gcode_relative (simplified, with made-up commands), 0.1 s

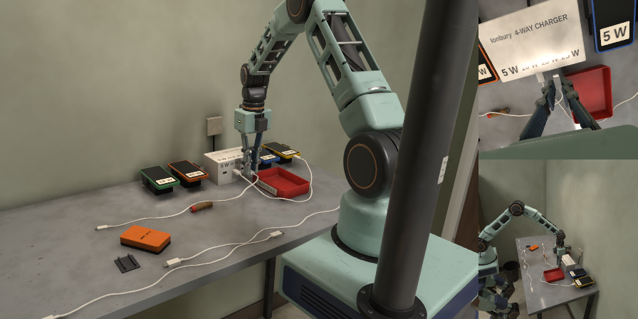R 559 -181 860, 1 0 -100, -9 -100 0, 15. Base. Camera -269 574 1316, 71 -61 -36, -64 -77 3

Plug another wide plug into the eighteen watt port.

G91 G1 X2.1 Y-0.7 Z-0.6 A0.0 B0.0 C0.0 S0.0
